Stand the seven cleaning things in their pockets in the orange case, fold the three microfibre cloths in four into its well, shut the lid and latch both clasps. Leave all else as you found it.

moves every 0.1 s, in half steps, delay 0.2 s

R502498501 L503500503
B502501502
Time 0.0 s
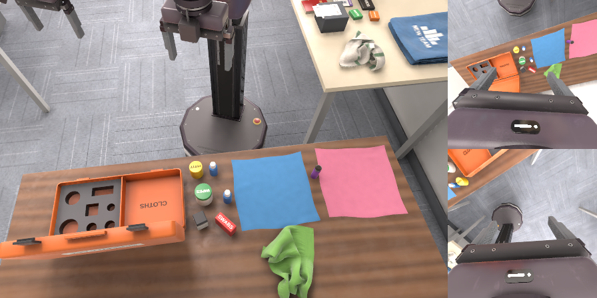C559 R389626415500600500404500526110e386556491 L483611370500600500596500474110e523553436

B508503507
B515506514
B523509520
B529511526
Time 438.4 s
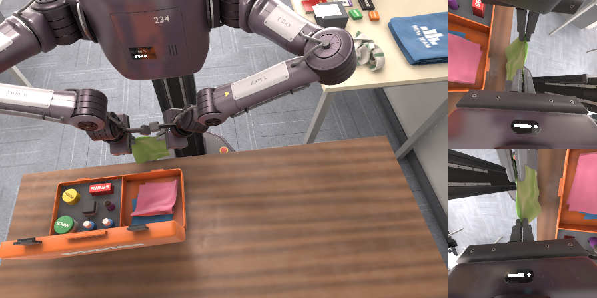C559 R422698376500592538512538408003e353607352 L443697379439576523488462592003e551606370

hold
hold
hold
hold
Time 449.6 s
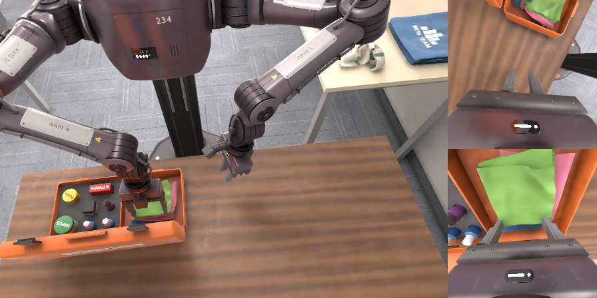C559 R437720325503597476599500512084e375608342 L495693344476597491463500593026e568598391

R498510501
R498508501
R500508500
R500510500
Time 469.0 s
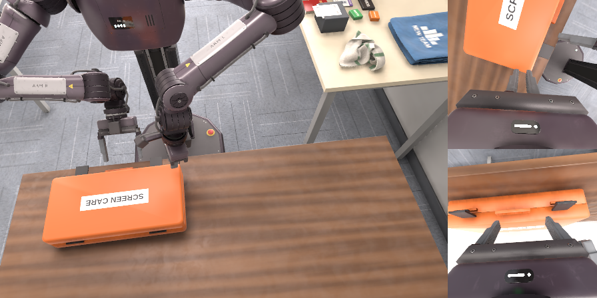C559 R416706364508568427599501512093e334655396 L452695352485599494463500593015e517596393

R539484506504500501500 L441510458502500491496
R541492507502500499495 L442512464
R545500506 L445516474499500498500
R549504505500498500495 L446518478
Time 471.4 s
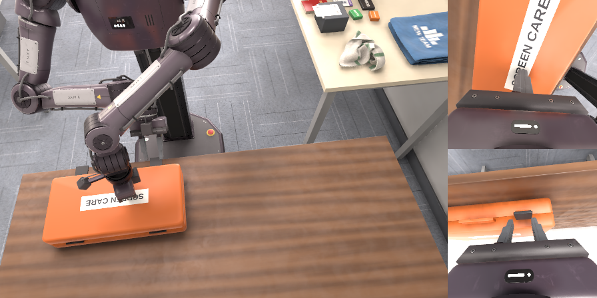C559 R437711367508571430599500512033e351670399 L423708335492600497463500593000e479608384

hold
R501498502500500500495
hold
R501498502500500500495
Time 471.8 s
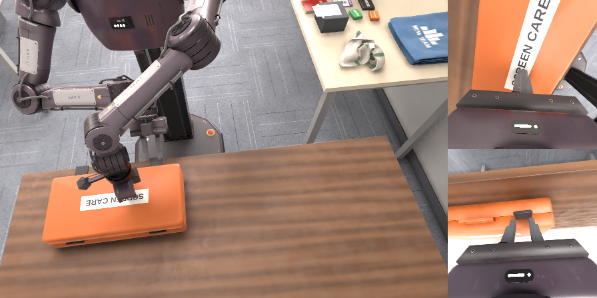C559 R437711367508571430599500512023e351670399 L423708335492600497463500593000e479608384

hold
R501498504500500500495
hold
R502498501500500500496
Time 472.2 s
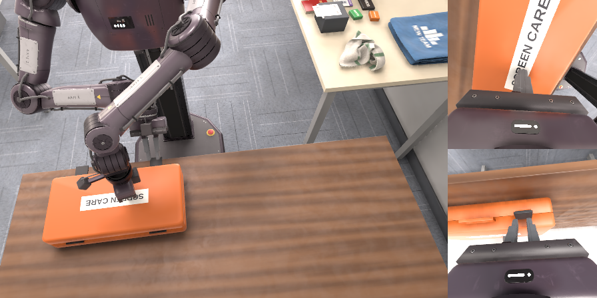C559 R437711367508571430599500512013e351670399 L423708335492600497463500593000e479608384

hold
R501498502500500500497
hold
hold
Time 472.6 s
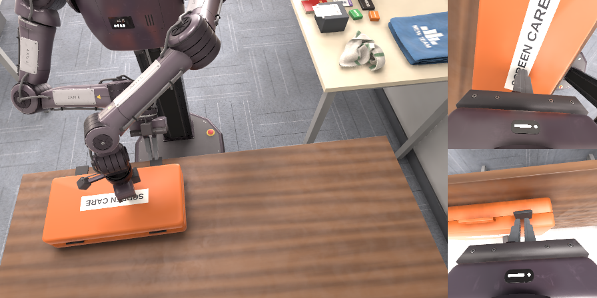C559 R437711366508571430599500512001e351670400 L423708335492600497463500593000e479608384

L502502501
L501508502
L501512502
L501512502
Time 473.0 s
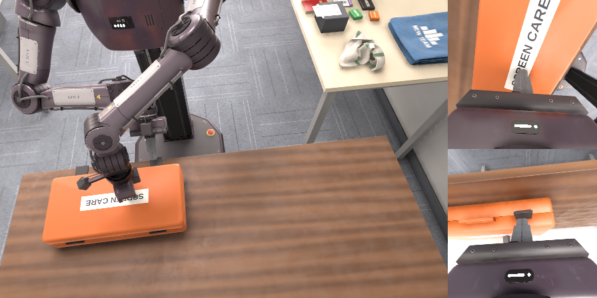C559 R437711367508571430599500512000e351670400 L424709335492600497463500593000e479609384

L501516502
L501518502
L501518502500500500500
hold
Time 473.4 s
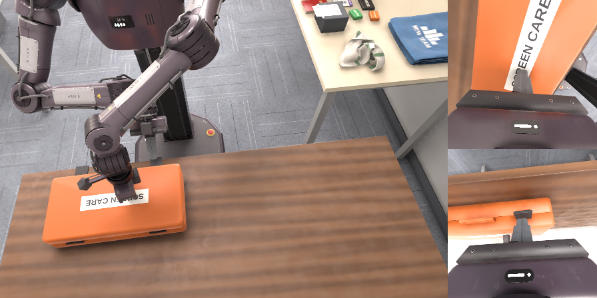C559 R437711367508571430599500512000e351670399 L423709335492600497463500593000e478609384

L501520502
hold
hold
R502502499
R502506499
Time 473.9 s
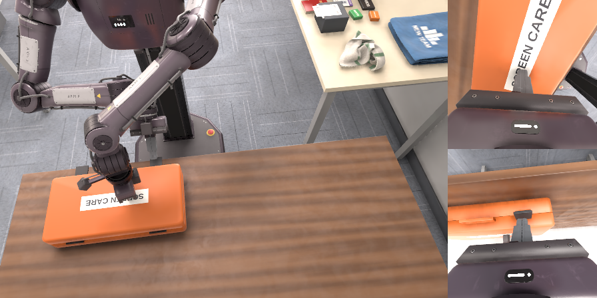C559 R437711367508571430599500512000e351670399 L423709335492600497463500593000e478610384

R502508499498498501500
R500510500 L501518502
R498510499
R498510501
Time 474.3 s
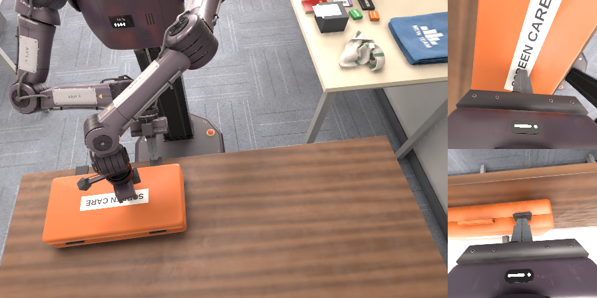C559 R437713367509570429599500513000e352667396 L423709335492600497463500593000e478610384

R499512504
R501510504
R501510504
R501512502
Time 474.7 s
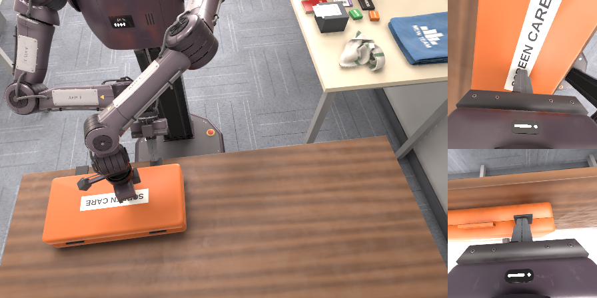C559 R437715367509570429599500513000e352665394 L423709335492600497463500593000e478610384

R500512500
R500512500
R500510500
R501510498
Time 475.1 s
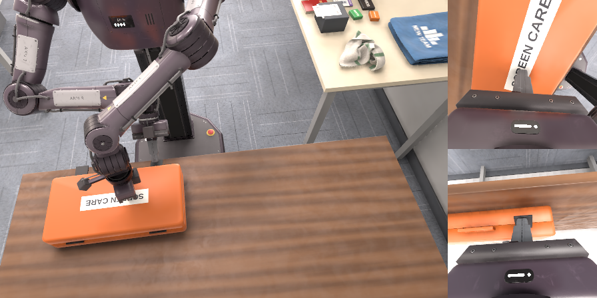C559 R437718368509570429599500513000e354663391 L423709335492600497463500593000e478610384

R501510496
R501510496
R499512498
R499512498
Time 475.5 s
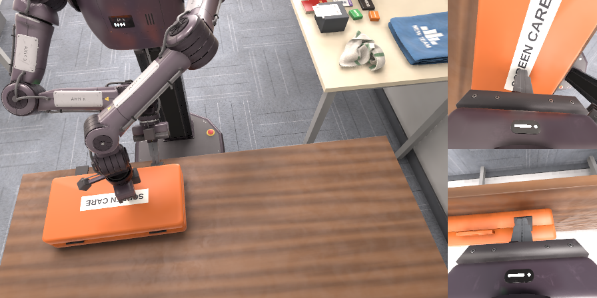C559 R437720367509570429599500513000e355660388 L423709335492600497463500593000e478610384

R501510496
R500510494
R500508494
R502508493
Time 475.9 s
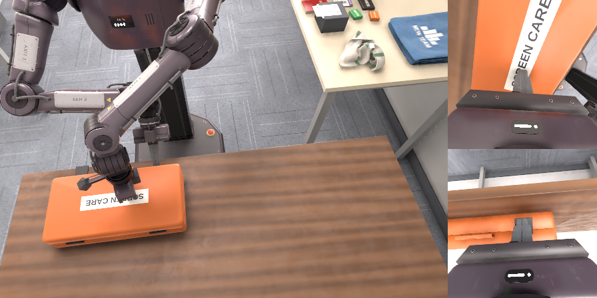C559 R437722366509570429599500513000e356657386 L423709335492600497463500593000e478610384

R502506491
R502504491
R500504492
R501504489
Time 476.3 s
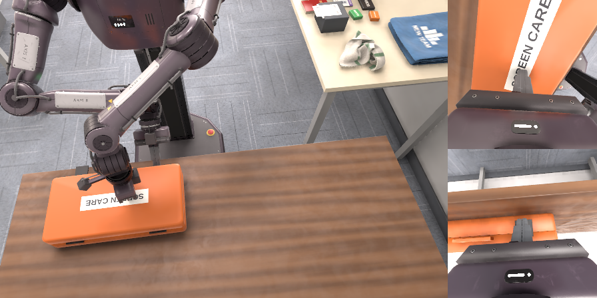C559 R437724366509571430599500513000e358655384 L423709335492600497463500593000e478610384

R501502487
R500500485 L499520502
hold
R502498483
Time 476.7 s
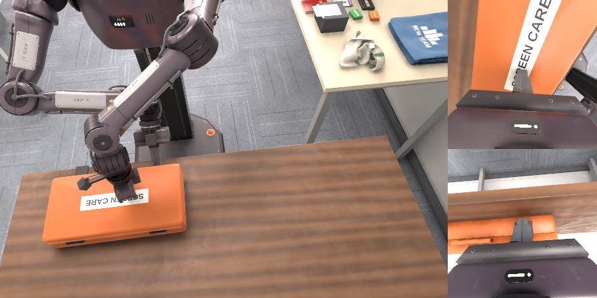C559 R437724366509571430599500513000e358654383 L423709335492600497463500593000e478610384

hold
R501498481
hold
hold
